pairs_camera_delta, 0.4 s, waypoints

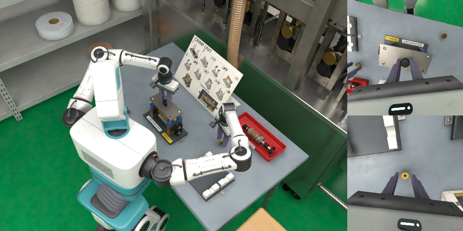R 256 136 1688, 0 64 77, -37 -72 59, 46. L -41 -66 1662, 0 63 77, -84 -42 34, 29. Base. Camera 1422, 0 -64 -77

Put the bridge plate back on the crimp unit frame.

R: position x=+0 y=+13 z=+16 | L: position x=-1 y=+3 z=+4 grip=-10 | base forward=+0 left=+0 turn_left=+0.0
